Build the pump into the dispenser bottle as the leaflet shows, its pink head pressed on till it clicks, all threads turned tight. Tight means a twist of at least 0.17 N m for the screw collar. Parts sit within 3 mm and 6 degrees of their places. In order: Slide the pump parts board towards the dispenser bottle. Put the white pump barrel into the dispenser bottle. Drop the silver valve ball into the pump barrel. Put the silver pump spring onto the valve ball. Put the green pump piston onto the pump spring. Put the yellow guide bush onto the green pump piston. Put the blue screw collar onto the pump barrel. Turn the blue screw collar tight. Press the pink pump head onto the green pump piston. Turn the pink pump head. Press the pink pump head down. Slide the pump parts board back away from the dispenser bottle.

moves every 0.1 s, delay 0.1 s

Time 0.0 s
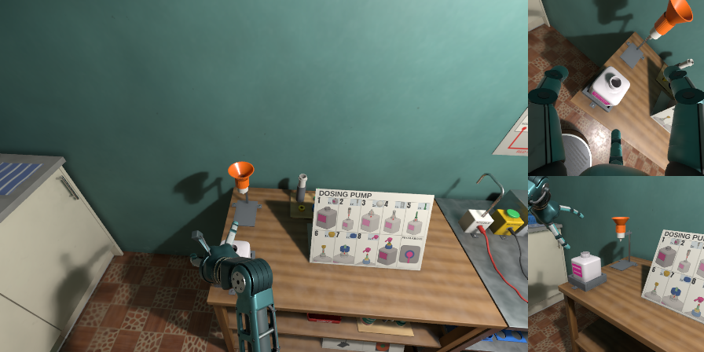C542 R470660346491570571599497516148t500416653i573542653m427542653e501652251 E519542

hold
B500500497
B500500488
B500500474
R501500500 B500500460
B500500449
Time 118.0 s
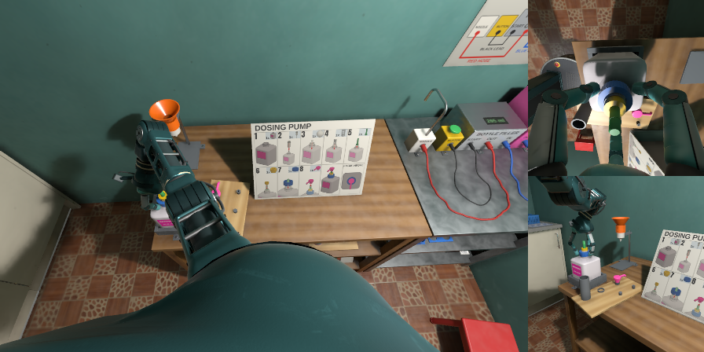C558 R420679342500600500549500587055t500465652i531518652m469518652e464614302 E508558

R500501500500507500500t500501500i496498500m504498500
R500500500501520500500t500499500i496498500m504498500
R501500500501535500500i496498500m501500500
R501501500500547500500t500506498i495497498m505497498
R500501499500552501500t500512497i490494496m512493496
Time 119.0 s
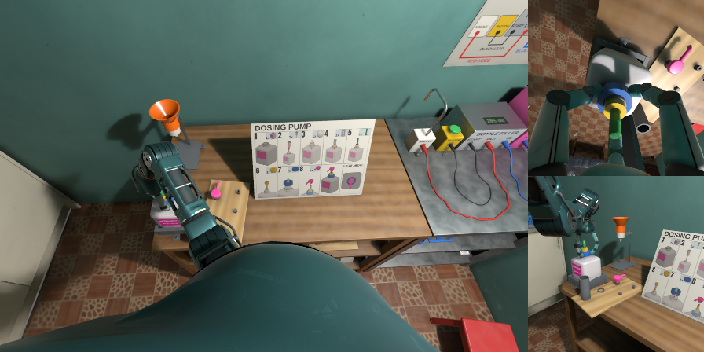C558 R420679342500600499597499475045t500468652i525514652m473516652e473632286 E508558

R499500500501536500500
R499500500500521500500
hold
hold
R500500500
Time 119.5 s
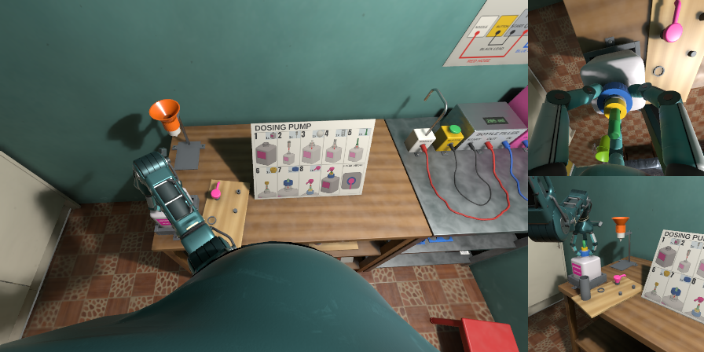C558 R420679342500600499577500437045t500468652i525514652m473516652e473635280 E508558

Rt500510497i489494496m513493495
R500500499501499500500t500504499i496498499m504497499
R500499499501498500500t500499500i501500500m499500500
R500499499500497500500t500499500m499501500
R500500499500493500500t500498500i501501500m499501500
R500500500500480500500t500498500i502501500m498501500
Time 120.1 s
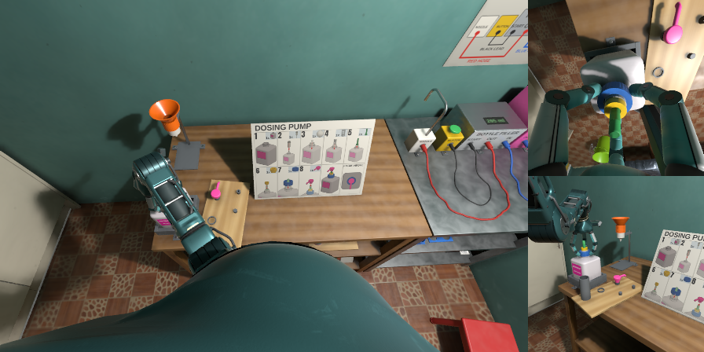C558 R420679342500600500580500440049t500466653i527516652m471517653e473635280 E508558

R500500500500465500500t500497500i502501500m497501500
R501500501499454500500t500498500i502501500
R500500500499448500500
R500500501500446501500
R500499501500445501500i501501500
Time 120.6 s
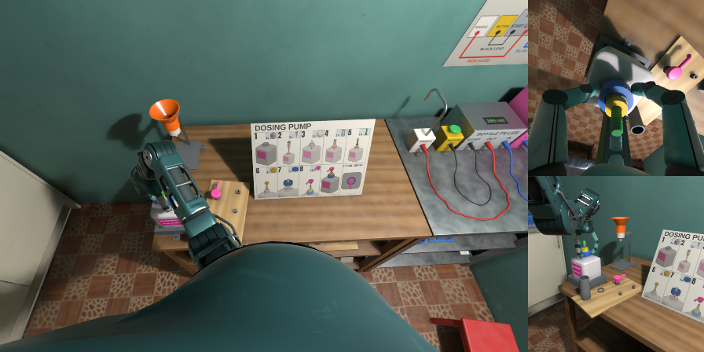C558 R420679342501600500600499506055t500463653i530517652m469518653e473631287 E508558

R500499501500445500500
R500499501500447500500i501501500
R500500500499454500500
R499500500499464500500i501501500
R499499500500480500500
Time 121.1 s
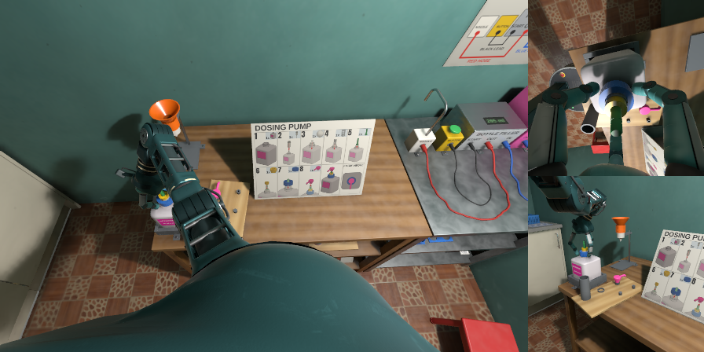C558 R420679342500600500559500581056t500463653i531518652m469518653e467618299 E508558

R500499500500493500500
hold
hold
Rt500503500i498499500m503498500
R500501501500502499500t500505500i496498500m505497500
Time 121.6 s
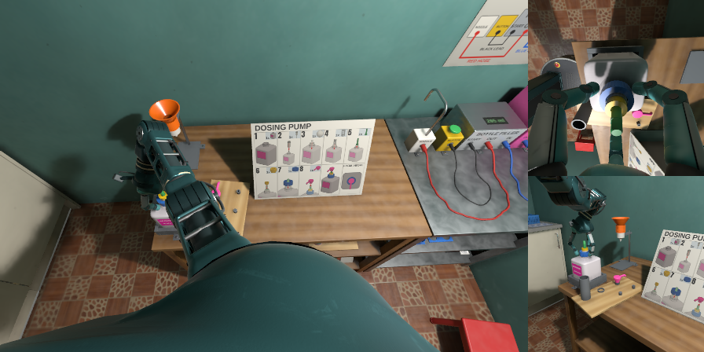C558 R420679342500600500549500587057t500463653i532518652m469518653e464614302 E508558

R500501501500504500500t500505500
R500500500500507500500t500505500i496498500m505497500
R501500500500520500500t500501500i496498500m501500500
R500500500501535500500t500502499i499499499m502499499
R501501500501547500500t500507498i493496498m508495497
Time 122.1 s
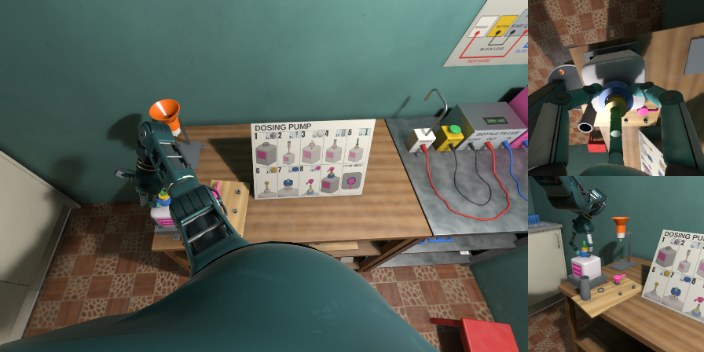C558 R420679342500600500565500576048t500468653i528516653m472516653e466616301 E508558

R501500500500552500500t500512496i487493495m515491494
R500500500500554500500t500515495i484491493m518489492
R500500499500555500500
R500500499500555500500m517490493
R500500499501553501500i485491494
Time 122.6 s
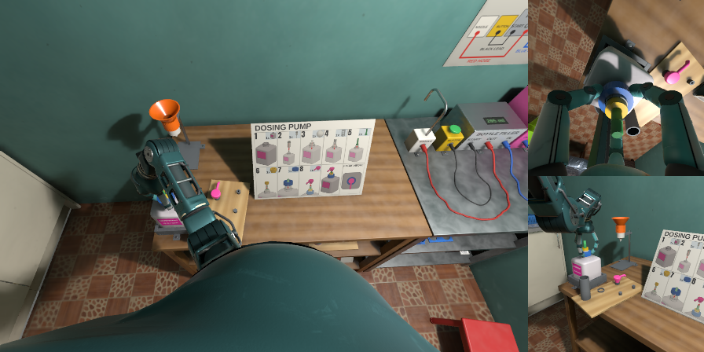C558 R420679342501600499600499493044t500469652i527515652m474515652e473630288 E508558

R499500500501546501500
R499500499501535500500
R499500500500520500500
R499500500500508500500
hold
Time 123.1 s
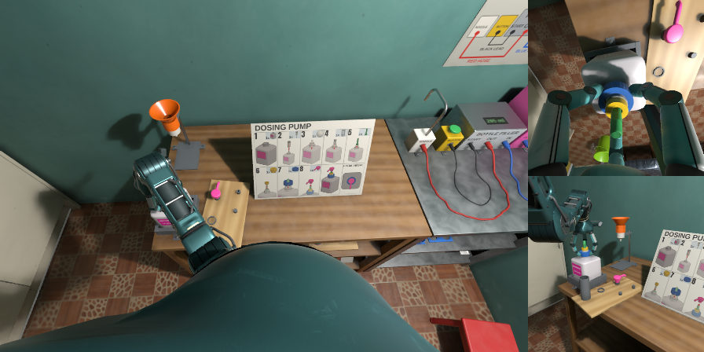C558 R420679342500600500578500437044t500469652i527515652m474515652e474635280 E508558

R500500500
Rt500510497i488493496m513492495
R500499499500499500500t500503499i496498499m504497499
R500499499501498500500t500499500i501500500m499500500
R500499499501496500500t500499500
R500499499500493500500t500499500i501501500m499501500
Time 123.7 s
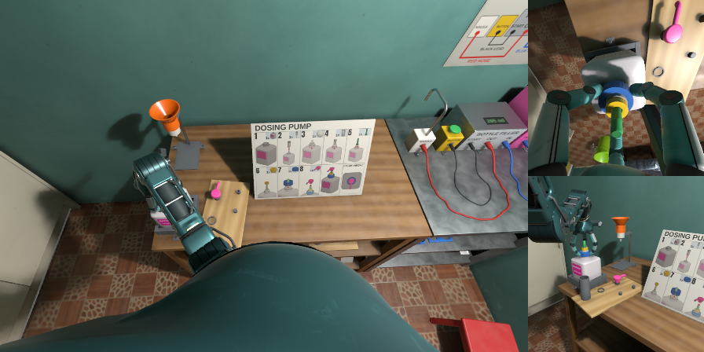C558 R420679342500600500579500438048t500468653i528516652m472516653e474635280 E508558

R500499500500479500500t500498500i502501500m498501500
R500500500500464500500t500496500i503502500m497502500
R501501500500452499500
R500500501499446500500i501501500
R500500501499443500500m499501500
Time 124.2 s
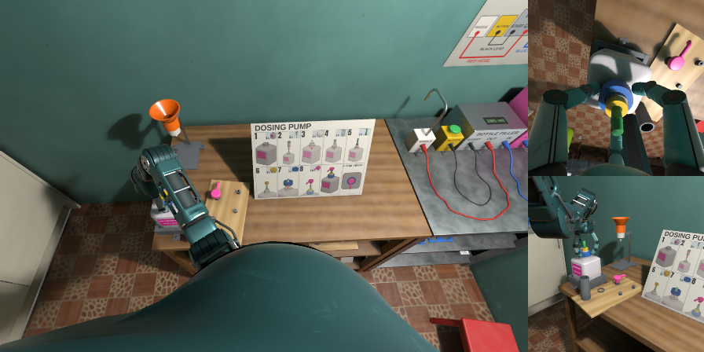C558 R420679342501600501599499488055t500463653i531518652m469518653e474633284 E508558

R500499501500442500500
R500500500500442500500i501500500
R500499500499444500500
R500499500499452500500
R499499500499463501500
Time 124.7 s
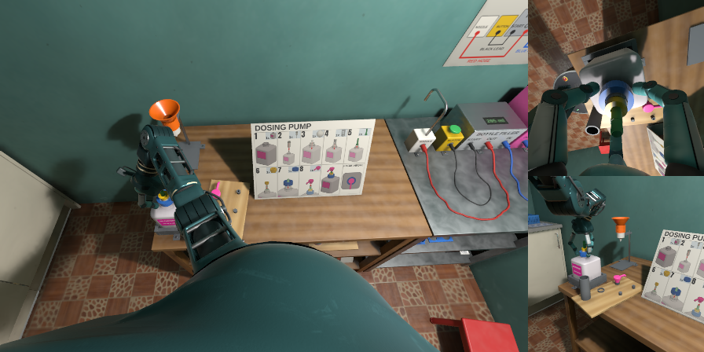C558 R420679342500600501563499577056t500463653i532518652m469518653e467620298 E508558

R500500500500479500500
R500499500500492500500
hold
hold
R500501501500502500500t500504500i498499500m503498500
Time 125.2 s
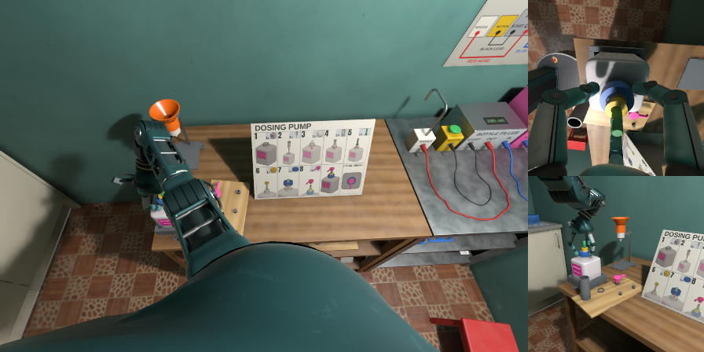C558 R420679342499600500541500591057t500463653i532518652m469518653e463612303 E508558

R500502502500502499500t500506500i496498500m505497500
R500501502500503499500t500506500
R500500501500507500500t500503500i496498500m505497500
R500500500500521500500t500500499i496498500m501500499
R500500500500537500500t500504499i498499500m504498499
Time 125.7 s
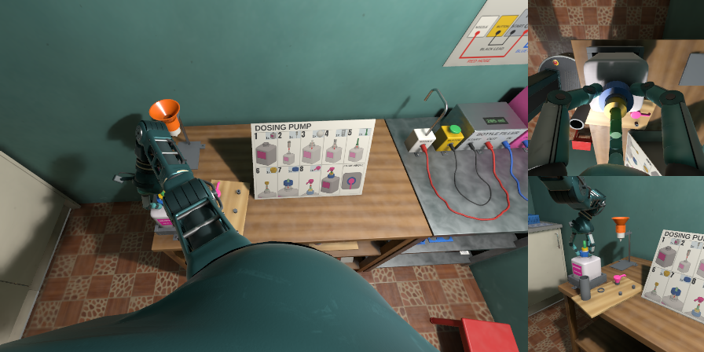C558 R420679342500600500549500587048t500468653i528516653m472516653e463612303 E508558

R501501500500549500500t500510497i492496497m510494496
R501501500501555500500t500514495i487492494m516490493
R501500500501557500500t500515495i484491493m518489492
R500500499500557501500i485491494
R500500499500557501500
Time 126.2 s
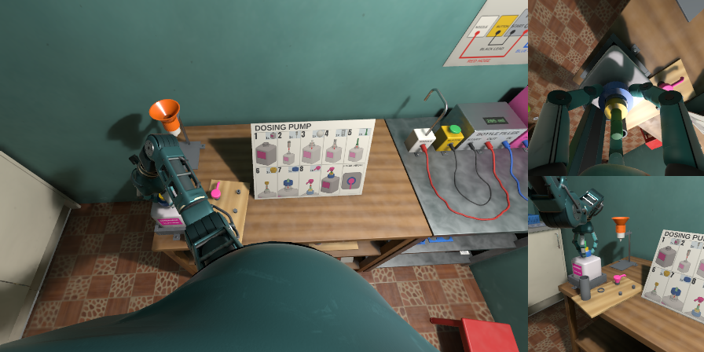C558 R420680343501600500599499517045t500469652i526515652m473515652e472627291 E508558

R500500499500556500500
R499500500501548500500
R499500500501538500500
R499500500501522500500
hold
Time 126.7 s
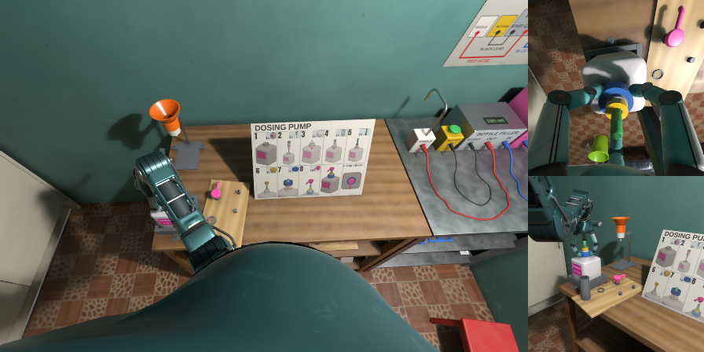C558 R420680343500600500579500439044t500470652i526515652m473515652e474634281 E508558

R500500500500501500500
hold
Rt500511497i489493496m513492496
R500500499500499500500t500504499i496498499m504497499
R500500498500498500500t500499500i501500500m499500500
R500500498500496500500t500499500i501501500
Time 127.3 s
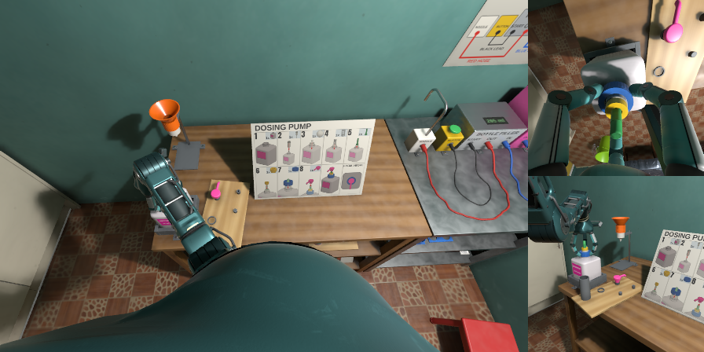C558 R420680342500600500578500437046t500469653i527516652m473516653e473635280 E508558

R500499499500493500500t500498500i501501500m499501500
R500500500500480500500t500498500i502501500m498501500
R500500500500465500500t500496500i503502500m497502500
R501500500499453500500t500497500
R500499501499447500500
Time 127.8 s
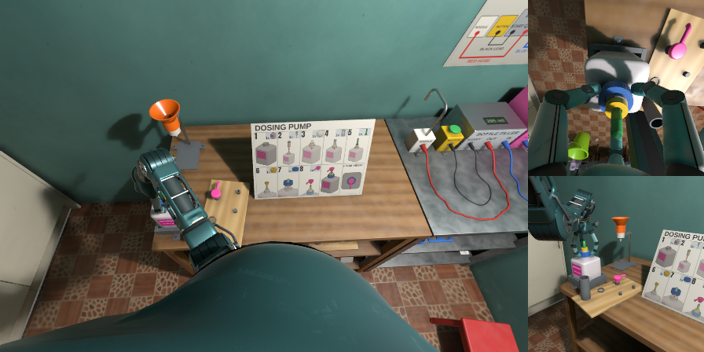C558 R420680342500600500595500469054t500464653i530517652m470517653e474634282 E508558

R500500501500445500500
R500500501500444500500
R500500500500444500500
R499499501499446501500
R500499500499453500500
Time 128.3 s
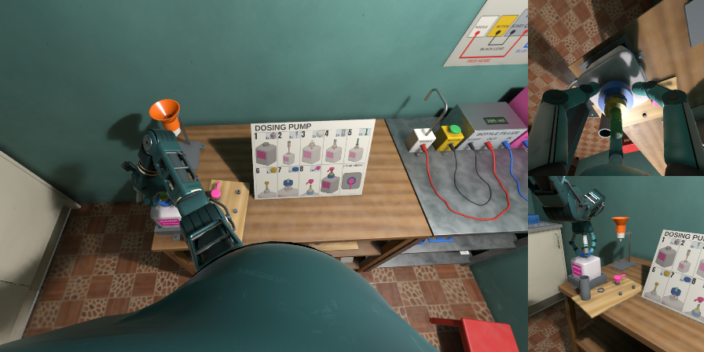C558 R420680342501600501579499561056t500464653i531518652m469518653e470624295 E508558

R500499500500464500500
R500500500500479500500
hold
R500499500
hold
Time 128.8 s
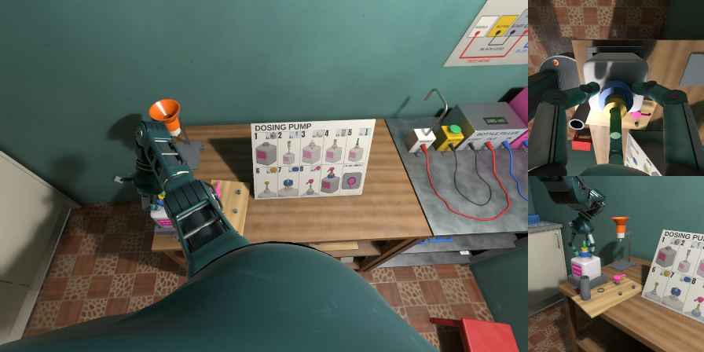C558 R420679342500600500546500589056t500464653i531518652m469518653e464613303 E508558

Rt500504500i498499500m503498500
R500500501500501500500t500506500i496498500m505497500
R500500501500502500500t500506500
R500500501500504500500t500503500i496498500m505497500
R500500501500507500500t500502499i499500499m501499499
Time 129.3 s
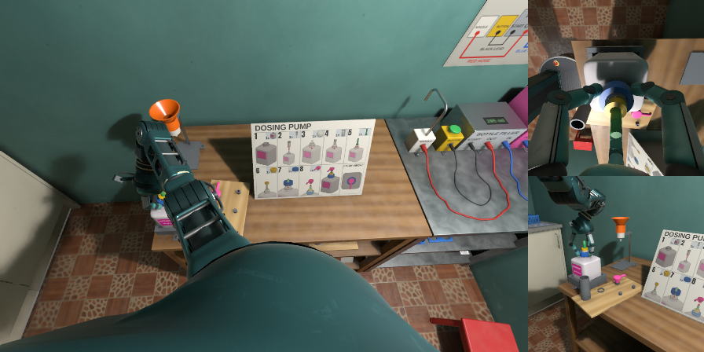C558 R420679342500600500548500588048t500468653i529517653m472516653e464613303 E508558

R500500501500518500500t500510497i490494497m511494496
R500500500500531500500t500518493i481489491m520488490
R500500500500541501500t500522491i474485488m526485487
R501500500501546501500
R501500500501548500500
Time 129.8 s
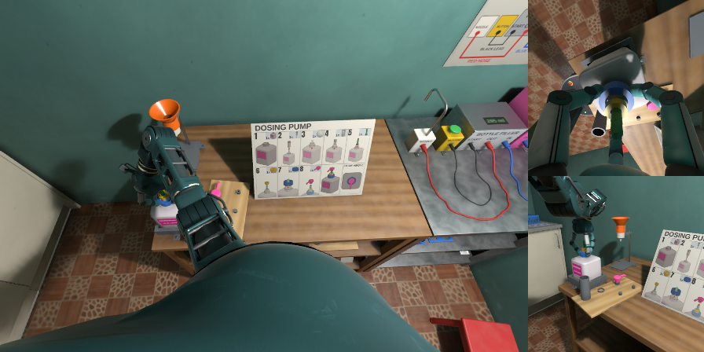C558 R420679342500600500582500557044t500470652i527515652m474515652e468621297 E508558

R500500499500549500500
R500500500500549500500
R500500500500548500500
R500500500501540500500
R500500499501533500500
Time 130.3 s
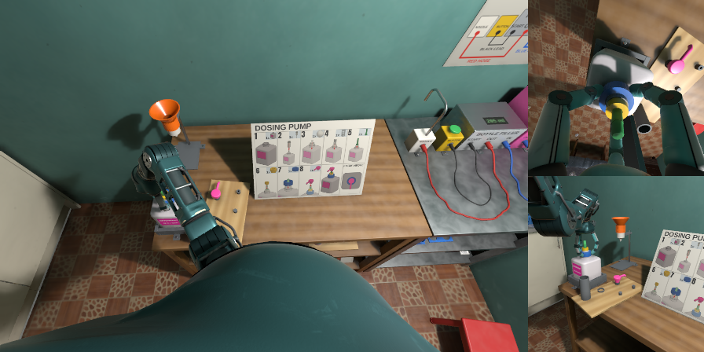C558 R420680342500600499597500476044t500470652i527515652m474515652e474632286 E508558

R499500499501525500500
R500500500500520500500
R500500500500513500500
hold
R500500500500504500500
